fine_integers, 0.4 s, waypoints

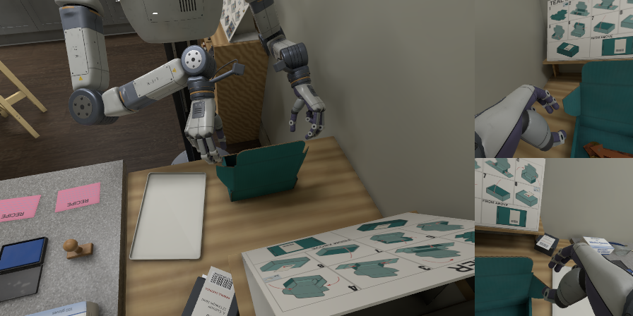R 508 46 233, 31 26 -91, 87 -47 16, 36, tips 15 21 125, 24 72 125, 7 72 125, -10 41 66, -21 39 59. L 442 312 178, 41 -29 -86, -80 -57 -18, 40, tips 15 -19 125, 24 -74 126, 6 -74 125, -10 -41 66, -21 -39 60. Base. Camera 899 -7 747, -57 15 -81, 23 97 2
50805,4617,23299,-25699,-15765,-6335,3599,1530,2115,12463,2380,7201,12514,664,7227,12505,-963,4051,6613,-2122,3876,5937,44201,31156,17788,26118,-14155,7933,4010,1536,-1894,12455,2372,-7381,12552,627,-7427,12520,-1001,-4058,6592,-2138,-3870,5966,0,0,0

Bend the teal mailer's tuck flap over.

52776,6228,28097,-23673,-21315,-4043,3571,1576,2142,12455,2405,7234,12500,663,7249,12551,-962,4048,6568,-2075,3885,5886,40111,31917,14041,22448,-20001,8000,3983,1560,-1883,12442,2370,-7387,12549,624,-7421,12524,-1002,-4056,6537,-2099,-3885,5899,-2,5,2
